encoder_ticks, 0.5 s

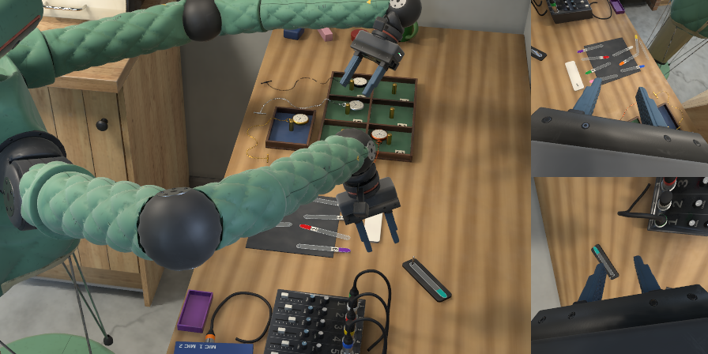R joints -14 119 7 119 89 -70 149, 650 -570 164, 21 -29 -93, -90 31 -30, 44. L joints 91 1 -75 49 -49 115 -96, 830 -183 248, -71 -26 -65, -33 94 -1, 55. Torso joints 541. Camera -141 -1602 1353, 36 69 -63, 89 -46 0
1893,3399,2133,3399,3059,1256,3744,44,3087,2057,1195,2607,1496,3351,950,55,541

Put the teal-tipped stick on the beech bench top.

1652,3557,2207,3268,3056,1260,3608,44,3102,2108,1104,2790,1561,3258,969,46,541
